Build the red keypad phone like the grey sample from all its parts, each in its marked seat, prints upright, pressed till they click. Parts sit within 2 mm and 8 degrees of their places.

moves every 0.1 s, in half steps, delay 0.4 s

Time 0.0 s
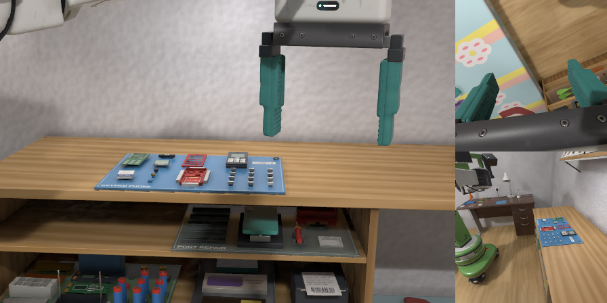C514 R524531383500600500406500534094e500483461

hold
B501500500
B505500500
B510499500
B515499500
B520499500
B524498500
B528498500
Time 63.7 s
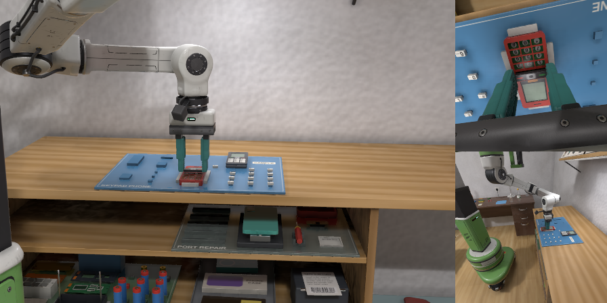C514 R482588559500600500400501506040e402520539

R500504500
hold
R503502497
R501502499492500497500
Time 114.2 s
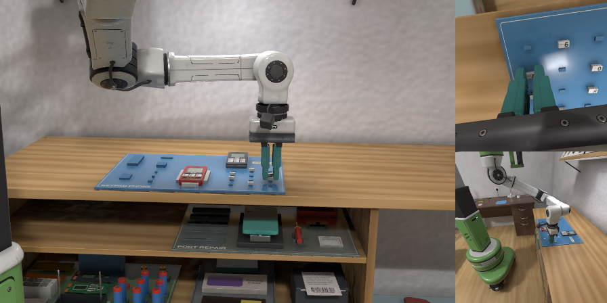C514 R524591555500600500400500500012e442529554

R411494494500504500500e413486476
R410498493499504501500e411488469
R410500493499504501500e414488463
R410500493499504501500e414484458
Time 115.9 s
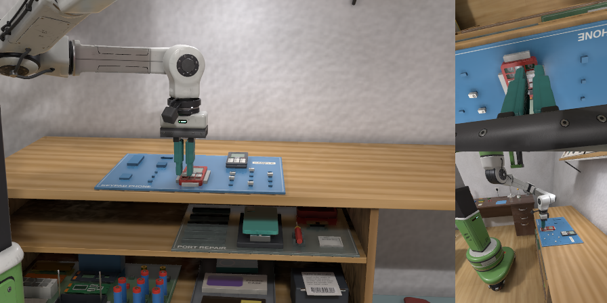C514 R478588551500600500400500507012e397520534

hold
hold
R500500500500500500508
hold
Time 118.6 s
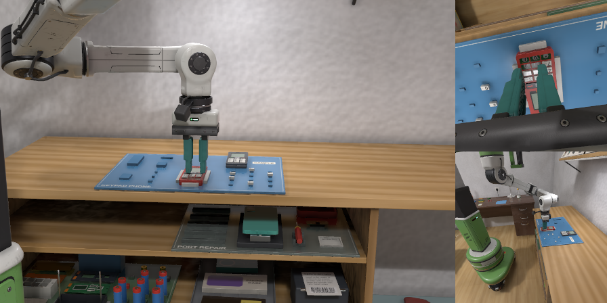C514 R487586555500600500400500507020e407522542

R576500549e574498534
R562508541e563498525
R543518528
R522520514
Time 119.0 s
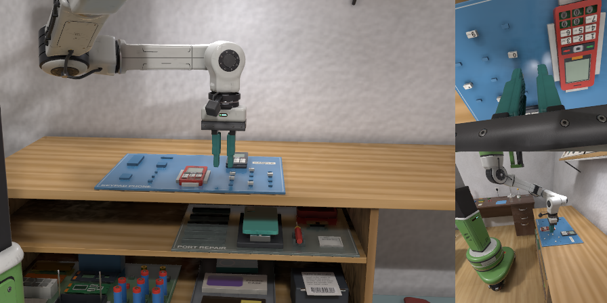C514 R505586567499600499400500508020e424522552

R508520506
hold
hold
hold
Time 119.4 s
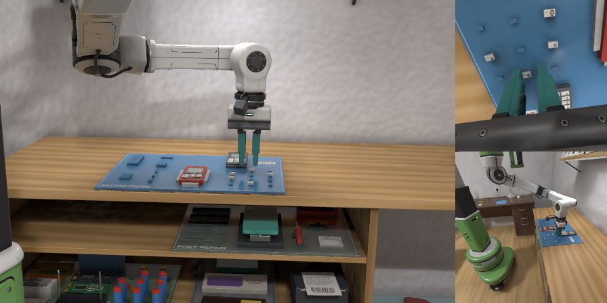C514 R514589573499600499400499508020e435522556

R500500500
hold
R500500500500500500497
R500500500500500500496
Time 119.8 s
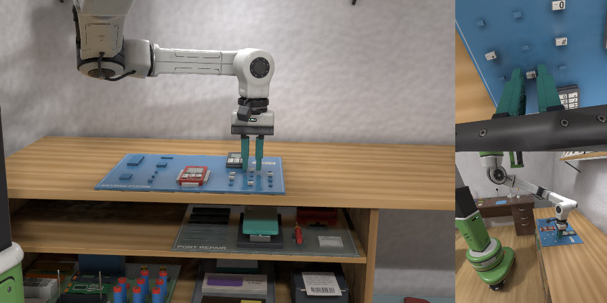C514 R515591573500600500400500508020e435523555

hold
hold
R500500500500500500497
hold
R500500500500500500497
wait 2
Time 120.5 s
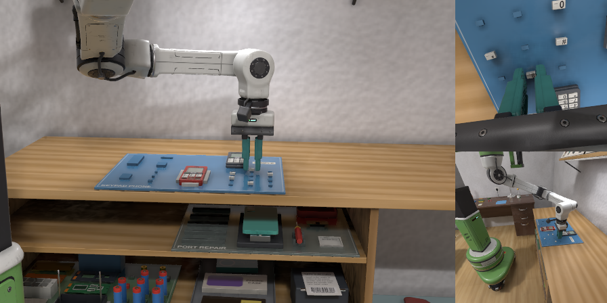C514 R515591573500600500400500508013e435523555

hold
R489484491
R473470481
R448472467
R429486452e425496472
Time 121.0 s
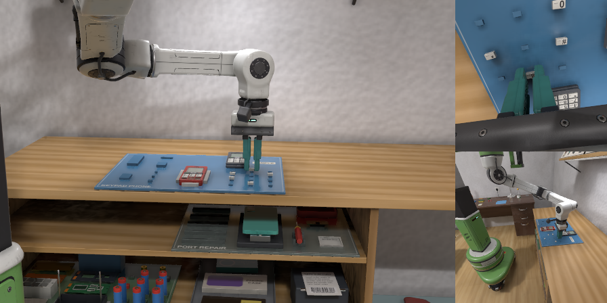C514 R515591573500600500400500508012e435523555

R417496446e416498462
R417500446e416498456
R419500445e419498451
R420500446e422496448
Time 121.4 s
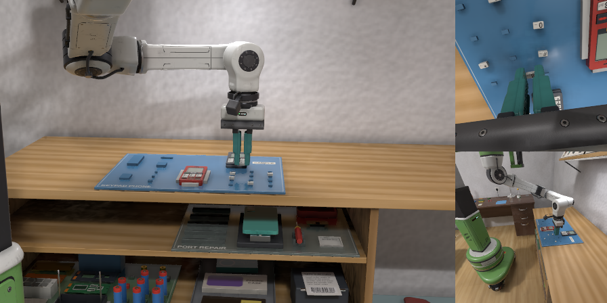C514 R505586567500600500400500508012e424522552

R434506455e436496454
R452510468
R476508484
R492502494500498500500
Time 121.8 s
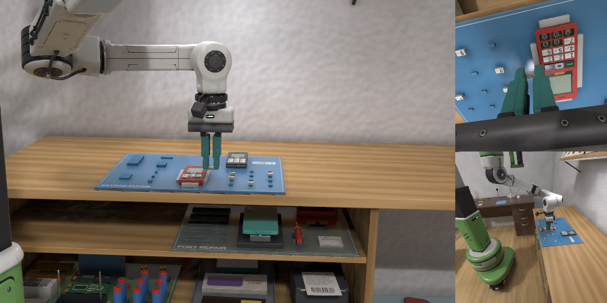C514 R488586555500600500400500508012e406522541

hold
hold
hold
R500502500
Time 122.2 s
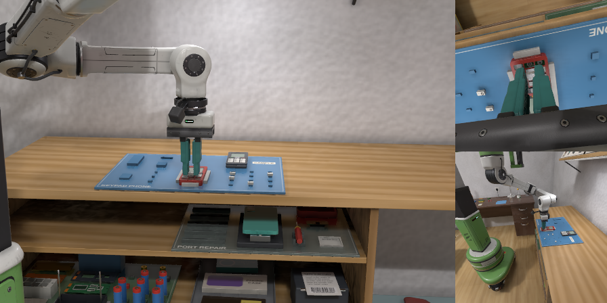C514 R481588551500600500400500507012e400521536

R501504501
R501506501
R501508499
hold
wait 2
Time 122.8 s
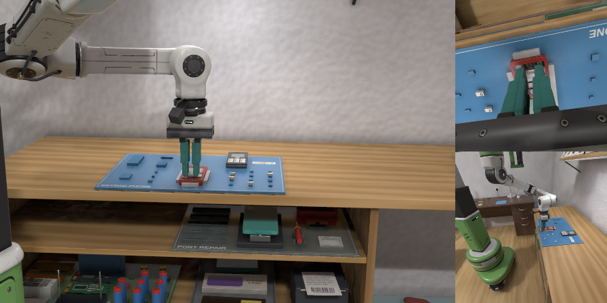C514 R482588551500600500400500507012e401522536

R500500500500500500508
hold
hold
hold
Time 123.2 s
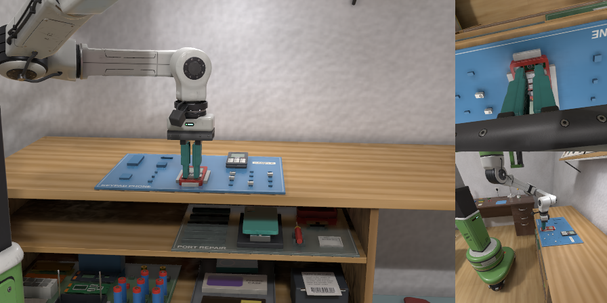C514 R482589551500600500400500507012e401522536

hold
hold
R504496499
R516488499
R518488499
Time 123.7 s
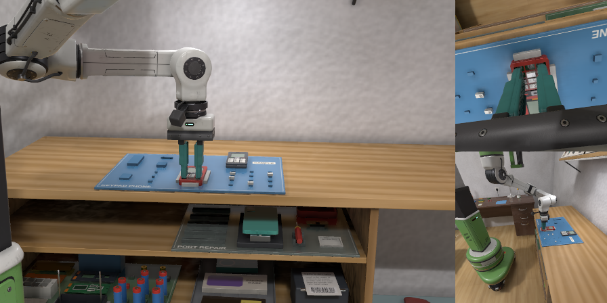C514 R482589551500600500400500507020e401522536

R514498500
R507508499
R504516499
R500514500
R500510500
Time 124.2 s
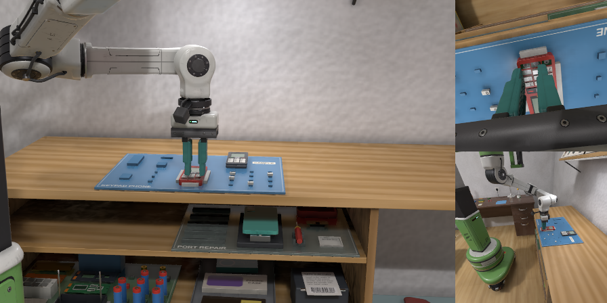C514 R484588551500600500400500507020e403523538

hold
hold
R500498500
R503488500
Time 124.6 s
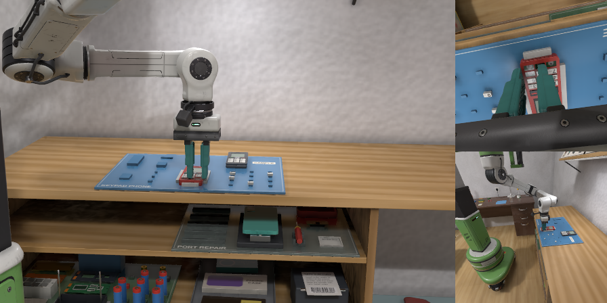C514 R485589551500600500400500507020e404524538

R521482496
R543484492
R565492490e559510538
R579496487e574514542
R585498484e583518539
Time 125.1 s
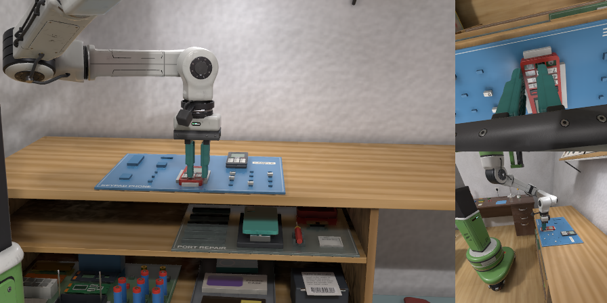C514 R486588551500600500400500507020e405523539

R584500486e582518532
R568508487500498500500e568516521
R548516492
R524522496
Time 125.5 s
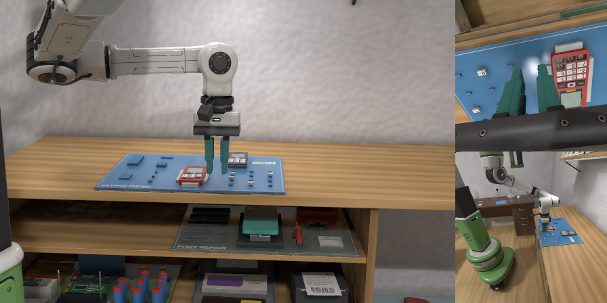C514 R500586548500600500400500507020e420526547

R510520499
R501512499
hold
hold
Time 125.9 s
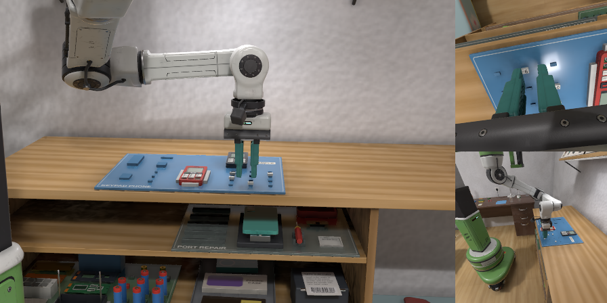C514 R513588546500600500400500506020e431530550

hold
R500500500500500500497
R500500500500500500496
hold
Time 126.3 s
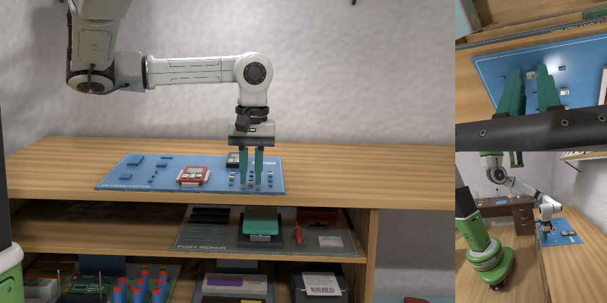C514 R513591546500600500400500506020e431530550

hold
hold
R500498500500500500497
hold
R500500500500500500497
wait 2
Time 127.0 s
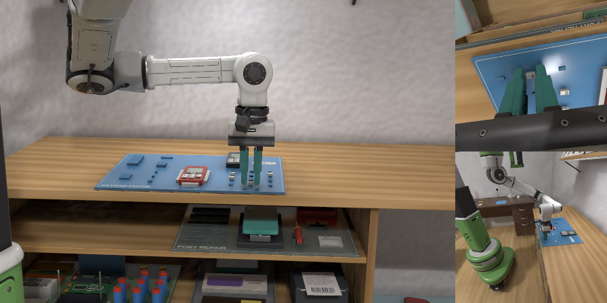C514 R513591546500600500400500506013e431530550

R487484501
R469472505
R440474510
R419486514500502500500e418476476
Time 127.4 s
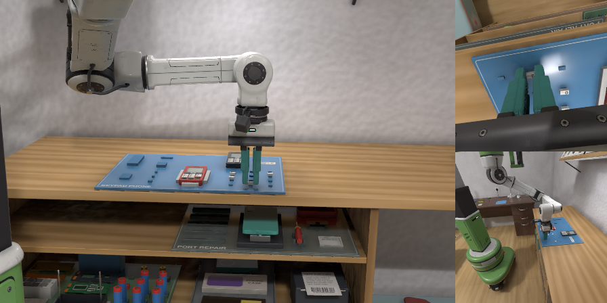C514 R513591546500600500400500506012e431530550

R408494514e411474466
R411500514e414476460
R428506512e433482462
R446510508
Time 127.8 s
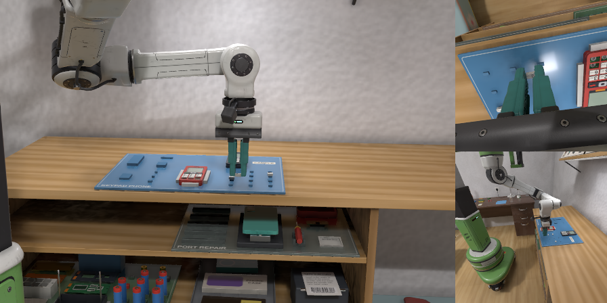C514 R502586548500600500400500507012e419527547

R472508502
R490502501
hold
hold
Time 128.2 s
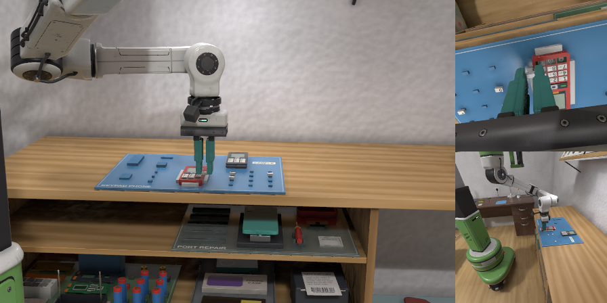C514 R486587551500600500400500507012e405523539

hold
R500506500
R500510500
R500508500
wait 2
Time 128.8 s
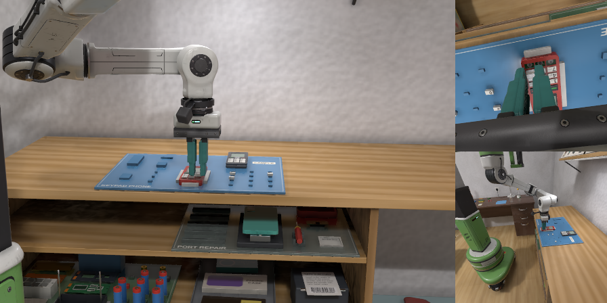C514 R485588551500600500400500507012e404523538

R500500500500500500508
hold
hold
hold
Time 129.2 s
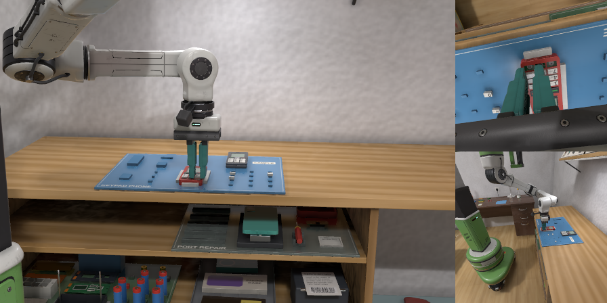C514 R485589551500600500400500507012e404523538

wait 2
R501498499
R510492499
R518486499
R517492497
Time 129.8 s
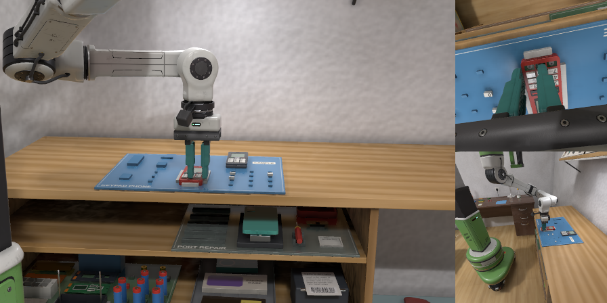C514 R485589551500600500400500507020e404523538

R511504497
R506514500
R503516500
R500512500
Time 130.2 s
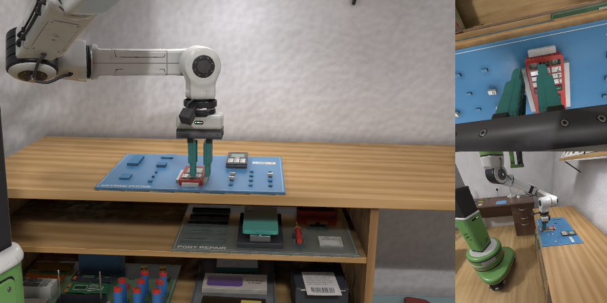C514 R488587551500600500400500507020e406524540

hold
hold
R499498499
R501488501
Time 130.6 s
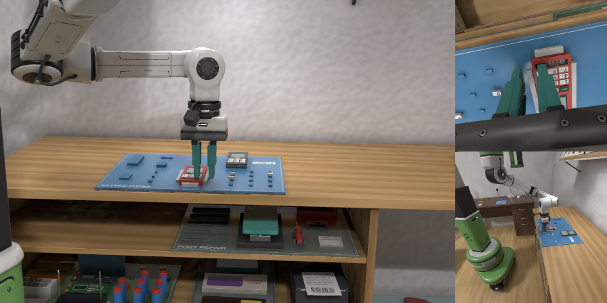C514 R489589551500600500400500507020e407525540

R521482507
R542484515
R563492522500496500500e560502539
R576496527e573504544
R583498528500496500500e581506541
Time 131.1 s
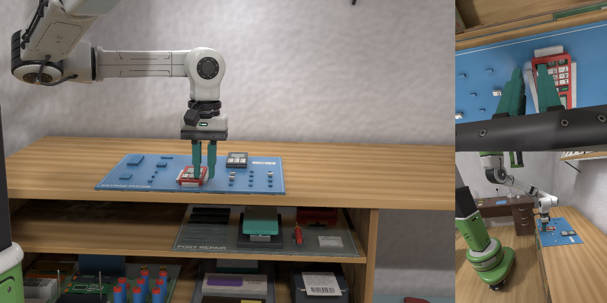C514 R489588551500600500400500507020e408524541

R584498530500496500500e582506535
R584498530501494499500e580502531
R580502528e577500525
R566510522501496499500e563502517
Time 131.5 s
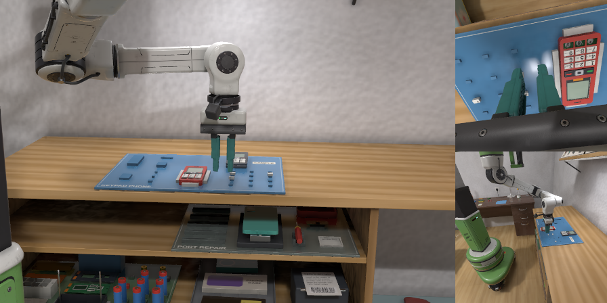C514 R503586556499600500400499505020e423525550

R548516518
R525520509
R508518503
R500512500
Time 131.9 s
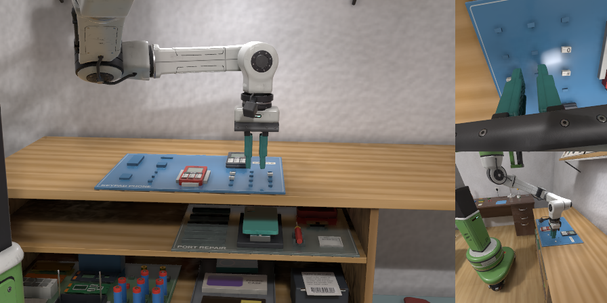C514 R520587562499600500400499502020e439525555

hold
hold
hold
R500500500500500500497
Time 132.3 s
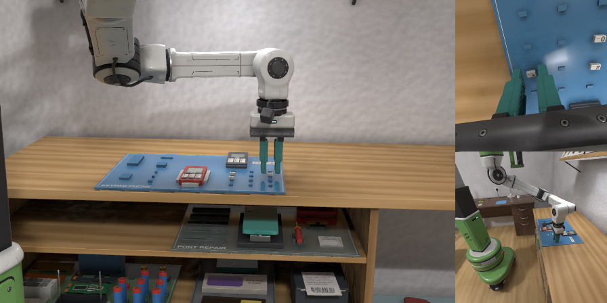C514 R525590563500600500400500501020e443527555

R500500500500500500496
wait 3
R500498500500500500497
hold
R500500500500500500497
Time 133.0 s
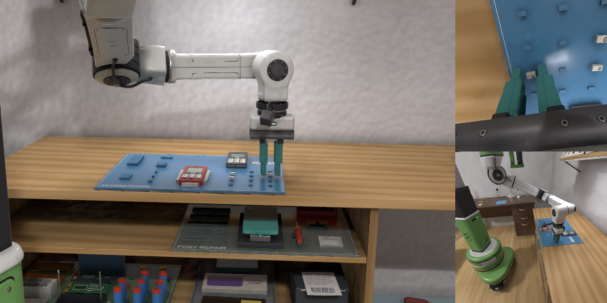C514 R525591564500600500400500501018e443527555

hold
hold
R487484496
R470472492
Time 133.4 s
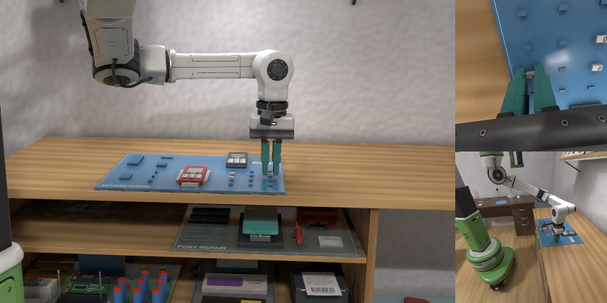C514 R525591564500600500400500501012e443527555

R442474486500502500500
R420486480500504500500e420492480
R410494479500504500500e411492472
R408498477499504501500e411494466
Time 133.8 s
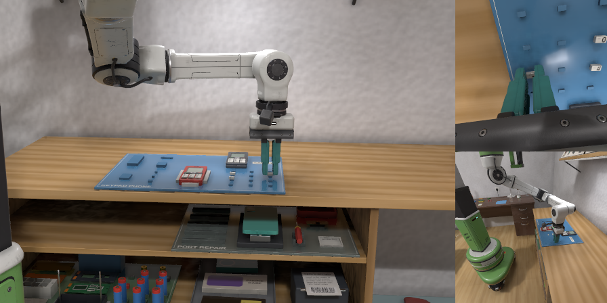C514 R523589563500600500400500501012e440526555

R410500476499504501500e414494461
R408500477499504501500e413490456
R410500479499504501500e414484452
R413502479e420484449
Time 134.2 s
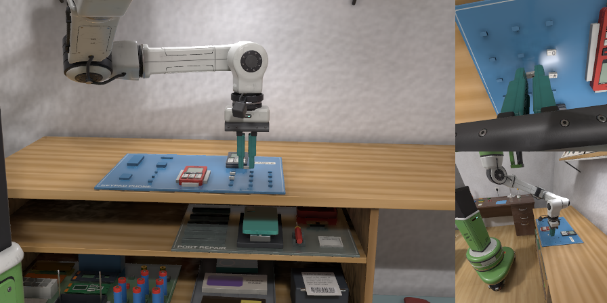C514 R507586559500600501400500503012e422525549

R428506481500502500500e436486454
R448510486500502500500
R473506493
hold
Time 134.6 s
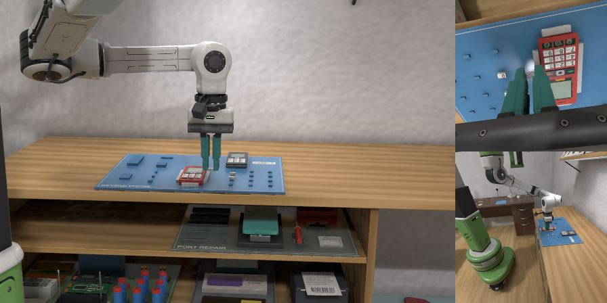C514 R487586555500600500400500506012e404522539

hold
R500500500
hold
R499500493
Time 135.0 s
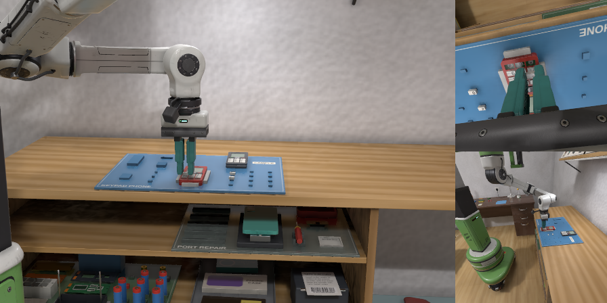C514 R478588552500600500400500507012e398521534

R497500483
R497500480
R500502489
R500504497
R500508500
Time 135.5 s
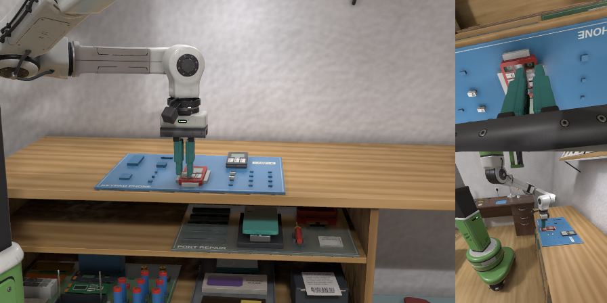C514 R478588550500600500400500507012e397521533

R500508500
hold
hold
R500500500500502500508
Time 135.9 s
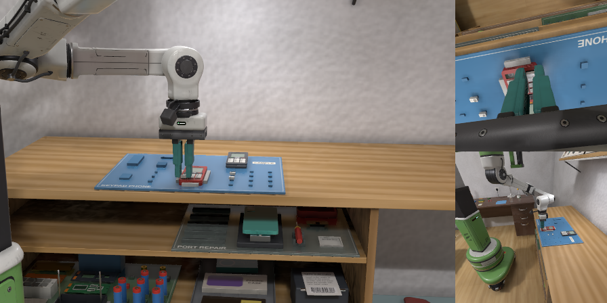C514 R478589549500600500400500507012e397522533

hold
hold
hold
R501498499
R510492499
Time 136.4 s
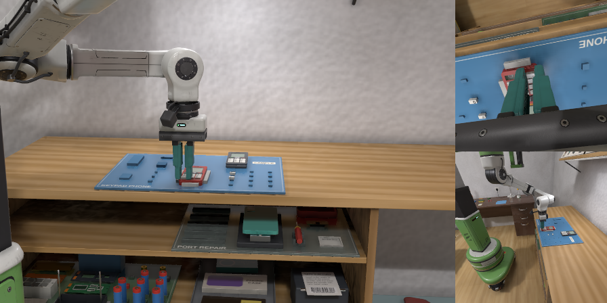C514 R478589549500600500400500508012e397522532

R518488499
R518494499
R510502499
R504512499
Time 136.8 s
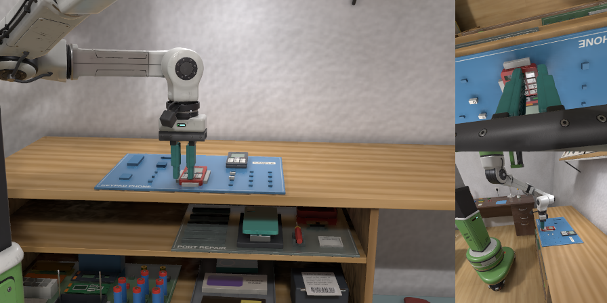C514 R478589549500600500400500508020e397522533

R501516499
R500512500
hold
hold
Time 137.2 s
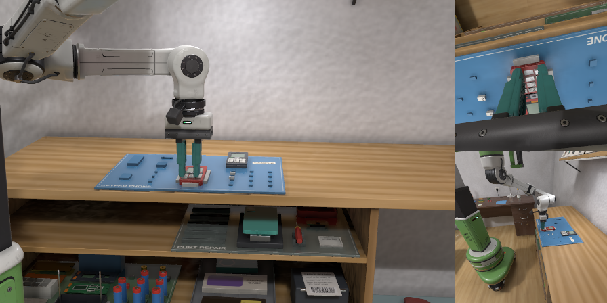C514 R481588549500600500400500508020e400523534

R500498500
R504488501
R525482509500502500500
R551484515500504500500
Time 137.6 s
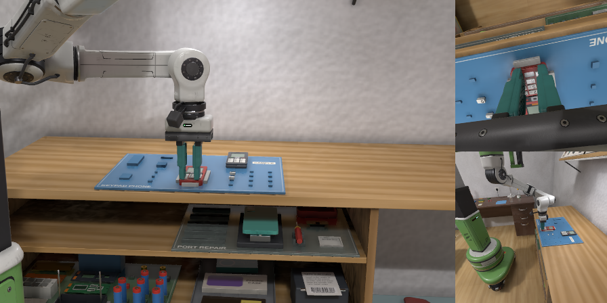C514 R481589549500600500400500508020e400524534

R575492522500508500500
R587498527500508500500e584504558
R579508524500508500500
R558516519500506500500
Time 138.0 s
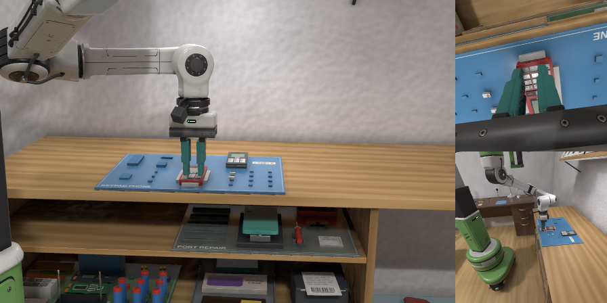C514 R486587550500600500400500509020e404524539

R530520510
R511518503
R501512499
hold
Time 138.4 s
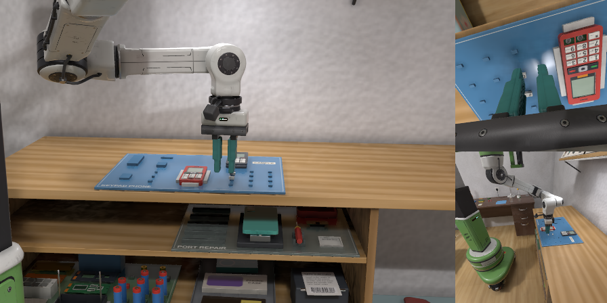C514 R502588555500600500401500515020e420525548

hold
hold
hold
hold
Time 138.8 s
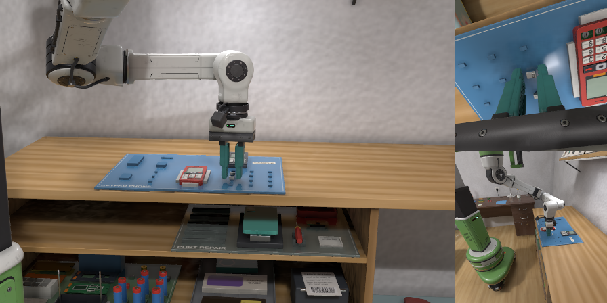C514 R503591556500600500401500515020e421527548

R497498500
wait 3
R500500500500500500497
R499500499500500500496
hold
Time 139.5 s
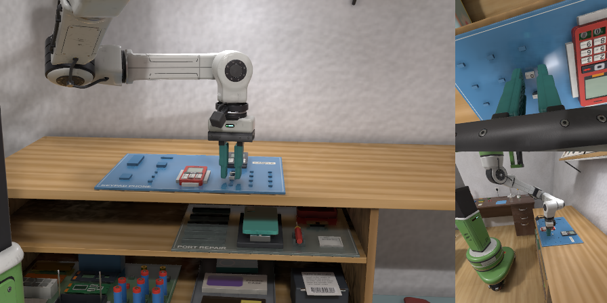C514 R503591556500600500401500515020e421527548

R500500500
hold
R500500500500500500497
hold
R500500500500500500497
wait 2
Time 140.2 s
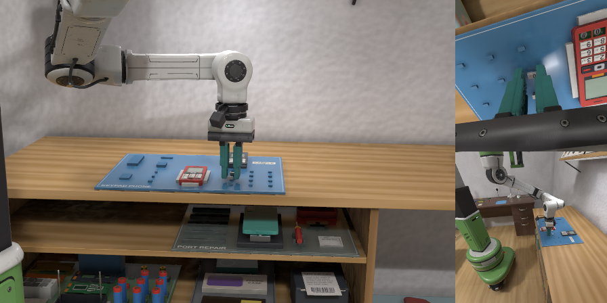C514 R503591556500600500401500515013e421527548

R483484497500498500500
R462470492500496500500
R432474488500494500500
R411488483500492500500e416482453
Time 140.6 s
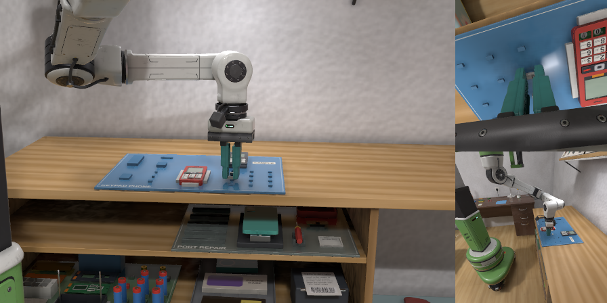C514 R503591556500600500401500515012e421527548

R414500483500492500500e422484451
R437508486500494500500
R468508492
hold
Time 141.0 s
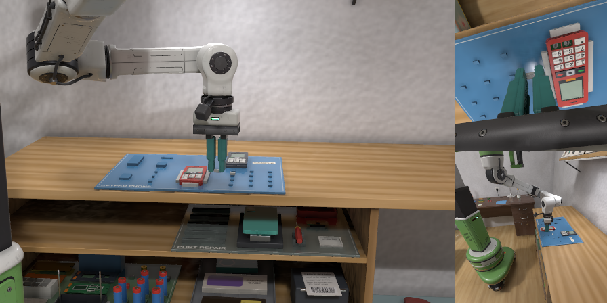C514 R490586553500600500401500511012e408524542

hold
hold
hold
R499500487500498500500
